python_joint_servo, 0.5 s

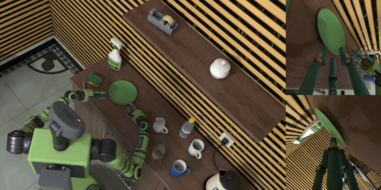R joints -9 30 18 100 -99 48 -143, 520 -343 64, 83 42 -37, -34 -15 -93, 30. L joints 38 3 -47 67 -109 36 42, 583 -152 67, 39 -84 -38, 14 -36 92, 30. Torso joints 730. Camera -507 -202 1868, 53 -10 -84, 4 -99 14
right.servo_j([-0.150, 0.526, 0.315, 1.739, -1.731, 0.833, -2.489])
right.gripper.move(0.030)
left.servo_j([0.666, 0.061, -0.813, 1.177, -1.903, 0.620, 0.739])
left.gripper.move(0.030)
torso.move(0.730)

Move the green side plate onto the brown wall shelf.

right.servo_j([-0.121, 0.496, 0.296, 1.692, -1.745, 0.823, -2.546])
left.servo_j([0.667, 0.009, -0.805, 1.072, -1.853, 0.579, 0.658])
